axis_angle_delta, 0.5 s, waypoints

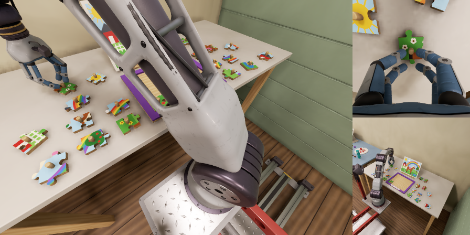R 884 267 33, 1 0 -100, -54 84 0, 19, tips 19 -17 146, 18 18 146, -18 17 146, -18 -17 146. Base. Camera 302 146 328, 49 -36 -79, -59 -81 0

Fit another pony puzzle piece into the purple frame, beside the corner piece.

position: 0.0 0.0 -0.8; gripper: 0.4; thumb: 0.0 0.8 0.0; index: 0.0 -0.8 0.0; middle: 0.0 -0.8 0.0; ring: 0.0 1.0 0.0
